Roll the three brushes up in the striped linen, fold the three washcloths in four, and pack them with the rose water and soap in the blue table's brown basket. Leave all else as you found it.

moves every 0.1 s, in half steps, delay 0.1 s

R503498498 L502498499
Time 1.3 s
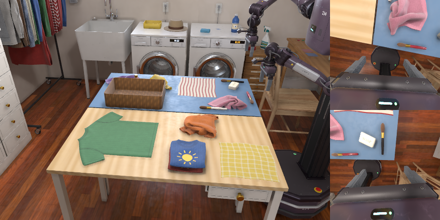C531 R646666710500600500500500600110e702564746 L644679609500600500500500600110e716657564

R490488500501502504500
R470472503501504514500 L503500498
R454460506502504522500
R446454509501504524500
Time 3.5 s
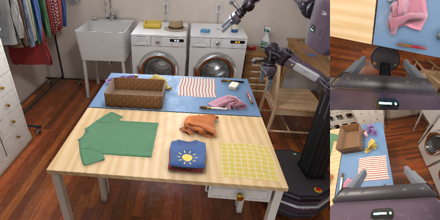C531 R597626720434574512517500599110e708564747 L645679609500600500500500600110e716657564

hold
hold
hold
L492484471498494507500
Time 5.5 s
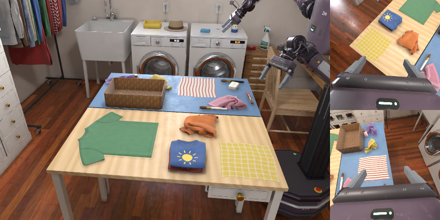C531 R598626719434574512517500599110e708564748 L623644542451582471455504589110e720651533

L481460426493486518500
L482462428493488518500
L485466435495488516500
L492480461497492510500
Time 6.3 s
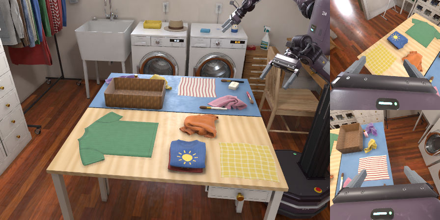C531 R598626719434574512517500599110e708564748 L616633520442571459442500582110e718650530

hold
L504500499
hold
hold
L503498498
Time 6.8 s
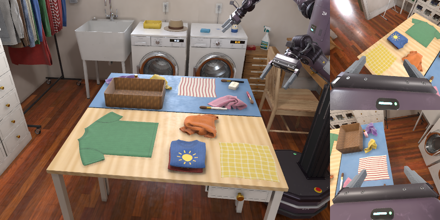C531 R598626719434574512517500599110e708564748 L616633520442571459442500582110e719650530

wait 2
R504498499
R508504504502500499500
R515512509500502497500
R523524513499504496500e507506502
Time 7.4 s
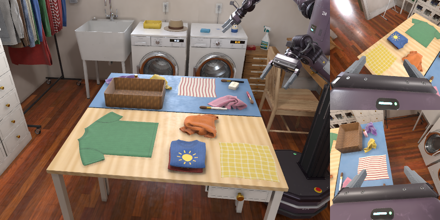C531 R598626719434574512517499599110e709565748 L616633520442571459442500582110e718650530

R532534516501504494500e512506503
R539544515501504492500e514512505
R545552509500502490500e514516505
R548558503500502490500e514520505
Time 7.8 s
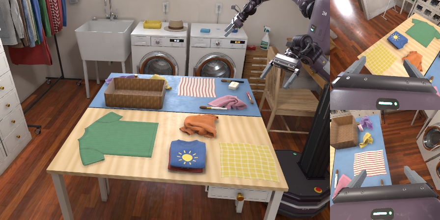C531 R605636723439578514520499598110e712568749 L617633520442571459442500582110e718650530

R549562495499500488500e511524504
R551564484497498487500e506532505
R550562474497496487500e508536504
R546556467497494490500e505538504
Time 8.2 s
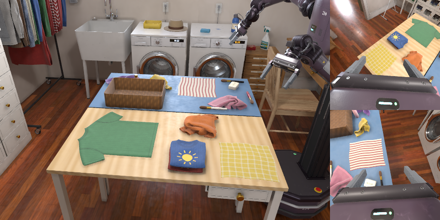C531 R614648721445583512520498598110e715574750 L616633520442571459442500582110e718650530

R542550463497492490500e502542503
R536542462497492492500e500534503
R529534465497494492500e496530501 Le499500498
R522524473498494494500
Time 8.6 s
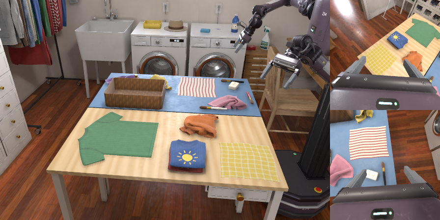C531 R623661713451587507514500599110e715580750 L617633520442571459442500582110e718651530

R515514481
R510508490
hold
hold
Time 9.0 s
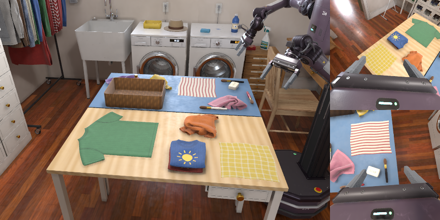C531 R625664709453588505512500599110e715583750 L617633520442571459442500582110e719650530

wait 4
R503498500
hold
R503498500
hold
hold
R502504499 L502506499
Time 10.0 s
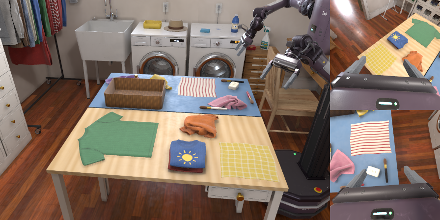C531 R625663709453588505512500599110e715582750 L616633520442571459442500582110e719650530

R502516499e497528500 L502518499e499516496
R504528499e497542500 L503530498e496532498
R504538499e500548500 L503540498e497542500
R503548500e497552500 L502548499e504540499
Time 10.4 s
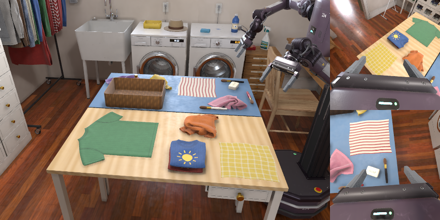C531 R625666709453588505512500599110e715587750 L616636520442571459442500582110e719653530

R503548500500500500500e497552500 L503548500e506540498
R502540499e497548500 L504542499e502540499
R503538500e499546498 L503538498e497540500
R503538500e500546500 L502538499e497540500
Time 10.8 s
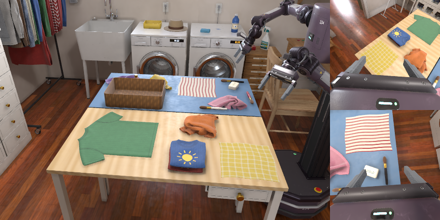C531 R625678709453588505512500599110e715596750 L617647521442571459442500582110e720662530

R503536500e500544500 L502536499e494540499
R502538499e499546498 L502540499e497540500
R502538499e499546498 L502540499e499540498
R504538499e500544500 L503538498e497540500
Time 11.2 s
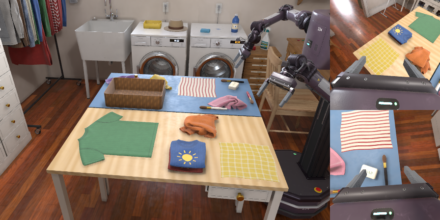C531 R625685710453588505512500599110e715605750 L616655520442571459442500582110e720671530

R504536499e500544500 L503536498e497540500
R504538499e500546500 L503538500e497540500
R500536500e499546498 L503538500e497540500
R503534500e500544500 L502534499e494540499
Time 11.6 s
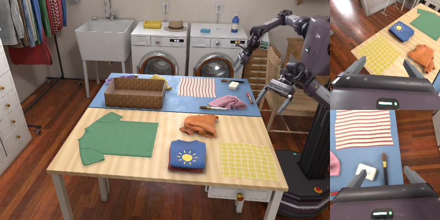C531 R625694709453588505512500599110e715614750 L617664520442571459442500582110e720680530

R502522499e500538500 L502524499e487538500
R504512499 L502512499e490524500
Le496506501
hold
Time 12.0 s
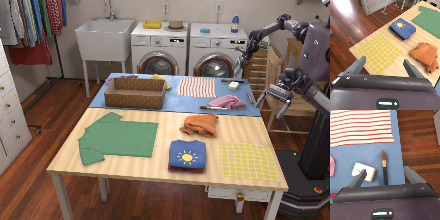C531 R625701709453588506512500599110e715621750 L616671521442571459442500582110e718687530

hold
hold
R502502499500500500471
R500502497500498500460
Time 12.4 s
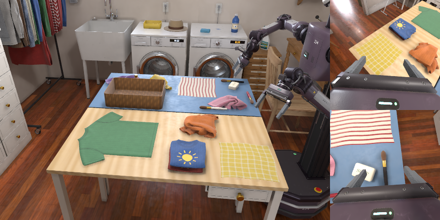C531 R625701709453588506512500599110e715620750 L617670521442571459442500582110e719687530

R499502498500498500460
R500506500500500500460
R502510499500500500460
R502512499500500500460
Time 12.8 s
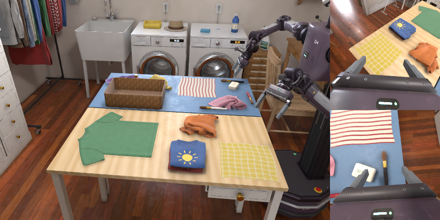C531 R624702709453588505511500599090e715623750 L616671521442571459442500582110e719687530

R502516499500500500461e496514498
R503524500e496510498
R502528499
R502534499
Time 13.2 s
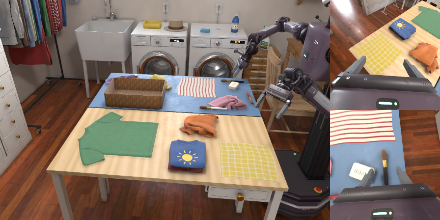C531 R624706709454588505511500599059e714625750 L616671521442571459442500582110e718687530

R503534500
R503528500
R504526499
R503524498 L503500498
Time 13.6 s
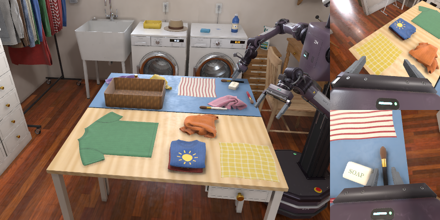C531 R624712709454588505511500599037e714628750 L616670521442571459442500582110e718687530

R502522499
R502518499
R502510499
hold
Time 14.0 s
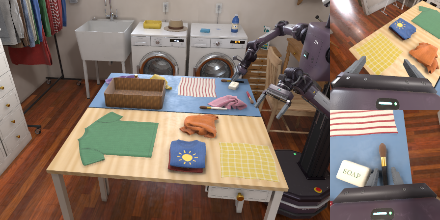C531 R624718709454588505511500599037e714632749 L617671520442571459442500582110e719687530

hold
hold
R503498500500500500495
hold
hold
